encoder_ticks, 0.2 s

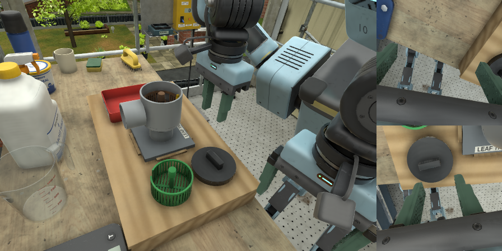R joints 3 126 56 120 130 -92 -118, 367 -264 250, 1 0 -100, -9 -100 0, 42. L joints 146 9 -88 89 -63 97 -98, 431 -20 234, 0 0 -100, 0 -100 0, 110. Torso joints 387. Base. Camera 679 -16 530, -53 -55 -65, -76 64 8
2078,3482,2688,3419,3524,999,700,42,3710,2155,1047,3063,1335,3146,932,110,387,0,0,2048

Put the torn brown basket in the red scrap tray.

2101,3443,2678,3338,3509,910,614,42,3710,2154,1047,3062,1335,3147,932,110,387,0,0,2048
